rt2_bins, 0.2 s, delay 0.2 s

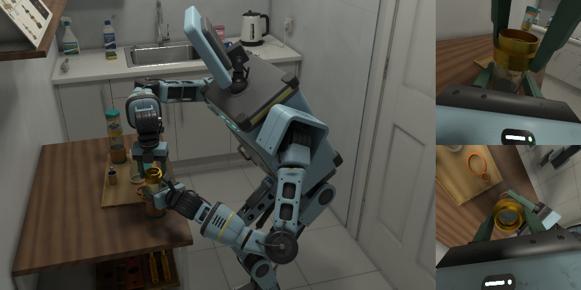R 483 42 165, -3 -7 -100, -88 48 -1, 63. L 486 31 108, 29 -94 -15, -96 -29 -1, 58. Base. Camera 776 1268 939, -35 -81 -47, -91 41 -2

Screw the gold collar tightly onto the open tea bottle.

0 128 128 125 137 124 128 135 128 128 128 128 128 128 146 128 128 128
